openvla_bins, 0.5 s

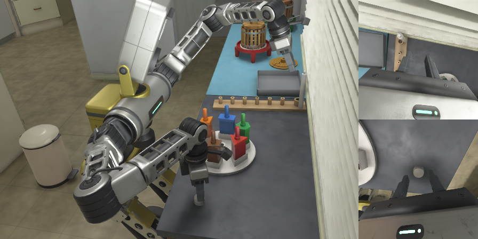R 57 203 984, 10 83 55, 12 53 -84, 50. L 396 -190 1197, 43 81 41, -28 55 -79, 36. Base. Camera 765, -10 -83 -55

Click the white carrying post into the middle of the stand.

128 128 128 128 128 128 116 163 119 166 124 132 112 82 128 128 128
